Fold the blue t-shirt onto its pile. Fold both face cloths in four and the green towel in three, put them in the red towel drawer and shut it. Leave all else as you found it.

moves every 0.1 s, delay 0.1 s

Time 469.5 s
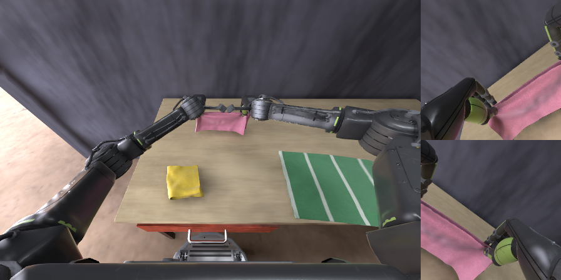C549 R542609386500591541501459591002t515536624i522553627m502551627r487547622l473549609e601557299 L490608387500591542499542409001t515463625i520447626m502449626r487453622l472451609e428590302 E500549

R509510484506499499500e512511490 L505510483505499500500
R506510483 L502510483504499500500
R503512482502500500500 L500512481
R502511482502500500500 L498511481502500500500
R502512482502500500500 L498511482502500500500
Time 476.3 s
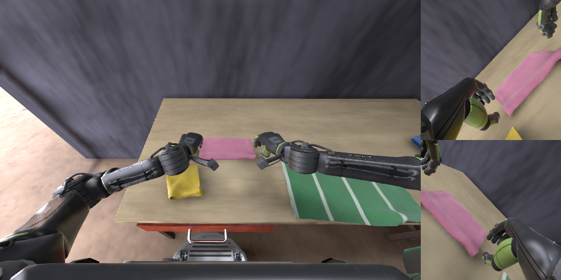C549 R554618341500596528472473592028t515525624i521568625m504568625r487568622l473570609e626557270 L484617338501596528472527408027t515474624i521432625m504432625r487432622l472430609e405599286 E500549

R506491510496486497500e503485497 L491492504496514503500
R506491510496486497500e501483499 L491493504496514503500e490489499
R506491510496486497500 L491493504496514502500e484482500
R505492510496486498500 L491493503496514502500
R506492511496487498500 L491491504496513502500
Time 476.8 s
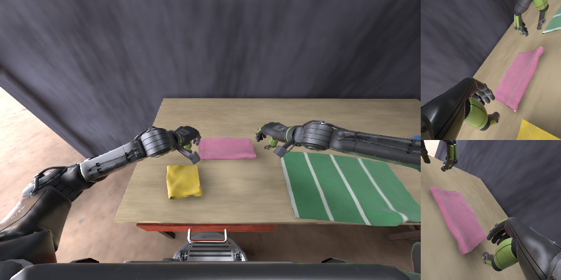C549 R557614347498598520447482583028t515525624i521568625m504568625r487568622l473570609e626548270 L480613340501598520448517417027t515474624i521432625m504432625r487432622l472430609e396589286 E500549

R506492511496487497500 L492493504496513502500
R506491511496486497500 L492493505496514502500
R506492511496486497500e494497510 L491492504496514502500
R505492510496486497500 L492492503496514502500
R504493508496487498500 L493493503497512502500
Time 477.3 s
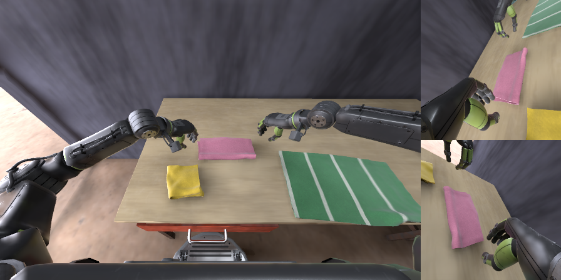C549 R561609354499599511425492566028t515525624i521568625m504568625r487568622l473570609e623544274 L475609342501599510426508434027t515474624i521432625m504432625r487432622l472430609e392581286 E500549

R503493507497489498500 L494494503497510502500
R503495505498492498500 L495495502498508501500
R502496504499494499500 L496496501499506501500
L497498500499503501500
R500498500500499499500 L499499499
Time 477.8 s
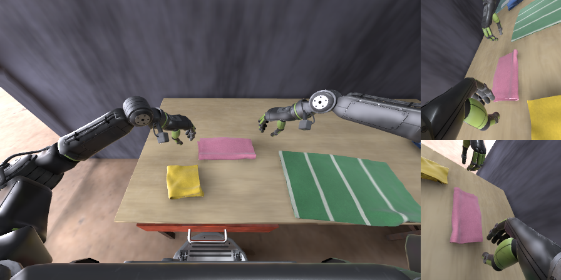C549 R562608356500600508418495557028t515525624i521568625m504568625r487568622l473570609e621545278 L473607343500600507419504442027t515474624i521432625m504432625r487432622l472430609e392579287 E500549

hold
R499498499500500500500
hold
Rt500496500i500505500m500504500r500505500l500505500 Lt500504500i500496500m500496500r500496500l500496500
R497500500500498500500t500484500i500516500m500515500r500515500l500517500 L503500498500502500500t500516500i500484500m500485500r500488500l500484500
R494501502499496500500t500479500i500520500m500520500r500516501l500521499 L507501498499504500500t500521500i500479500m500481500r500481500l500481500
R490502505499494500500m500516500r500514500 L511503498499506500500m500484500r500483500l501487499
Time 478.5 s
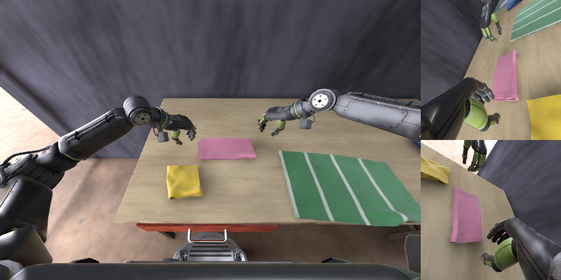C549 R561608356500600508417496555047t515516624i521579625m504578625r487578622l472582610e620545280 L474608343500600507417504444046t515484625i521422625m504422626r487424622l472419610e393579289 E500549

R488504507499491500500r500509499 L514504497499509500500i500493500
R485505509498489499500r500505499 L518505496499512500500l501498499
R482505511498487499500 L521505496498513500500l500497499
R480506512498486500500 L523506495498514500500
R480506512498486500500 L524506495498514500500
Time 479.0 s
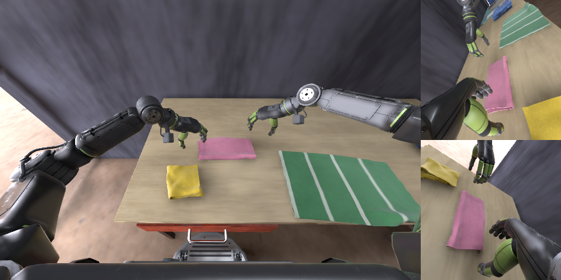C549 R553611362499600503406498535071t515504624i521589625m504590625r487590621l472592608e611549290 L485611341500600503407502464070t515496624i521410625m504410626r487410622l473408608e401581294 E500549

R480506511498486499500e473506524 L524506495498514500500l500501501
R480506510498486499500 L524506495498514500500
R480506508498489500500 L524507496499512500500l500501500
R479507505499491500500 L524507497500509500500l500499500
R479508502500493500500 L525507497500506500500
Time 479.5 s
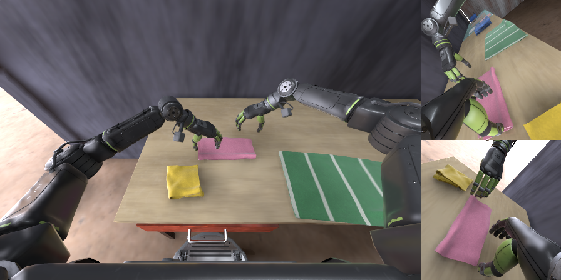C549 R542616367499600499401500513071t515504624i521589625m504590625r487590621l472592608e597553302 L499615339500600500401500487070t515496624i521410625m504410626r487410622l473411609e413583300 E500549

R479508499500495500500 L525507498500505500500
R479508498500496500500 L525507499500504500500
R479508499501496500500 L525507499500504500500e522500507
R479509498501496500500 L524508499501504500500
R479510498500496499500 L523509500501504500500
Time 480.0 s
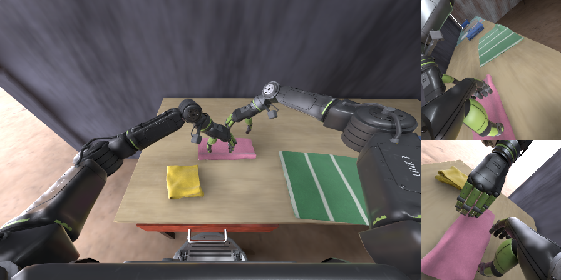C549 R531621367499600500400499504071t515504624i521589625m504590625r487590621l472592608e589557306 L512620339500600499400500495070t515496624i521410625m504410626r487410622l472408608e426584304 E500549

R482512497500496499500e484505506 L520511500500504500500
R485514496e488505504 L517513501
R488515495 L512514502500501499500
R492516495 L508514502
R494513496 L504513502
